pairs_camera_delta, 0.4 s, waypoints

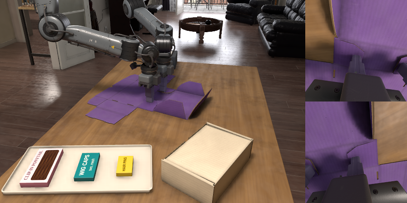R -12 -10 1165, 1 89 46, -49 41 -77, 0. L 48 -60 1261, 1 89 46, -49 40 -77, 0. Base. Camera 552, -1 -89 -46

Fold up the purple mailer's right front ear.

R: position x=-4 y=+8 z=+4 rotation rx=+0.0 ry=-0.1 rz=+0.1 | L: position x=-6 y=-4 z=+1 rotation rx=+0.5 ry=+0.0 rz=+0.0 | base forward=+0 left=+0 turn_left=+0.0
